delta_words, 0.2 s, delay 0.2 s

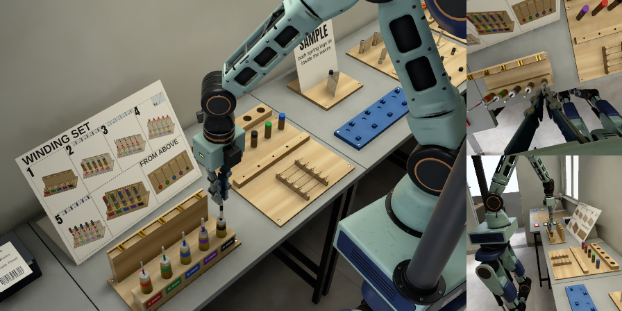R -23 855 754, 0 100 0, 73 0 68, 7. Base. Camera 1049, 1 70 72, 100 -1 0

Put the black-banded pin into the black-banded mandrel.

R down 10 away 1 ccw 1 close 7 B500500500
